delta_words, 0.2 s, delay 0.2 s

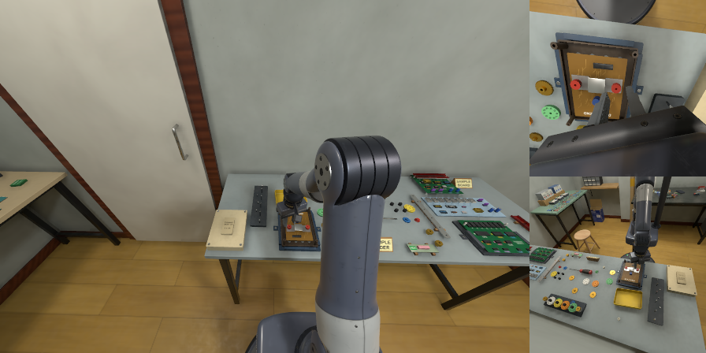R 105 627 451, 0 100 1, -93 0 -37, 32. Base. Camera 1505, 0 64 77, 100 0 0

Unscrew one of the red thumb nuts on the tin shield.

R right 2 cw 1
